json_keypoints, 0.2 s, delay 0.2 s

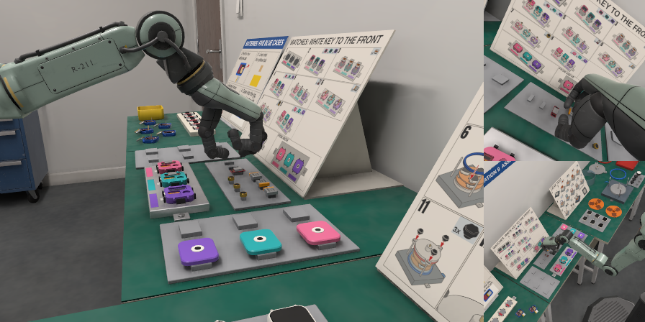R 604 250 842, -4 9 -100, 93 37 0, 7, tips 22 38 129, 24 75 130, 8 52 89, -13 48 80. Camera 709 -461 1050, -12 95 -28, 99 12 -3
{"arm": {"points": [608.6, 239.5, 961.3, 591.3, 244.8, 841.9, 616.3, 254.9, 841.8], "thumb": [22.3, 37.7, 128.7], "index": [23.6, 75.2, 130.4], "middle": [8.3, 52.3, 88.9], "ring": [-13.3, 48.1, 79.6]}}

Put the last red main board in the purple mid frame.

{"arm": {"points": [611.7, 254.4, 943.4, 594.7, 259.6, 823.9, 620.2, 269.4, 823.8], "thumb": [22.4, 37.7, 128.7], "index": [23.5, 75.2, 130.3], "middle": [8.3, 52.1, 88.2], "ring": [-13.3, 48.7, 78.8]}}
